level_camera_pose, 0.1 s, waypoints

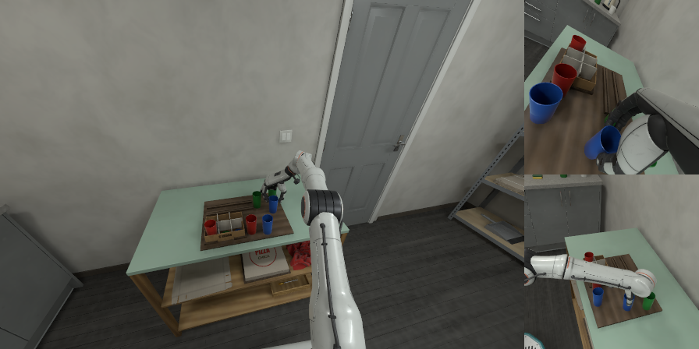R 66 664 780, 0 100 0, -98 0 22, 48, tips 21 29 177, 33 99 178, 9 99 178, -14 57 94, -30 56 85. Camera 770, 0 54 84, 100 0 0
R516666445500600500402500522048t500500500i500500500m500500500r500500500l500500500

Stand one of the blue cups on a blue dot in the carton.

R516664445500600500402500522032t501512498i499496499m500497499r500500494l501501495
